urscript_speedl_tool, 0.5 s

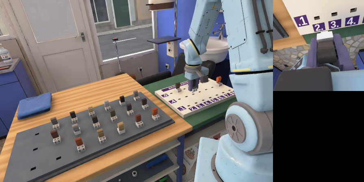R 221 373 662, -1 100 0, 91 1 41, 25. Base. Camera 495, -5 48 88, 99 10 0

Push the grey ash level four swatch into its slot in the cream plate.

speedl(in_tool([0.004, 0.139, 0.016, 0.00, 0.00, 0.01]), a=5)
rq_move(255)
set_base([0.000, 0.000, 0.000])
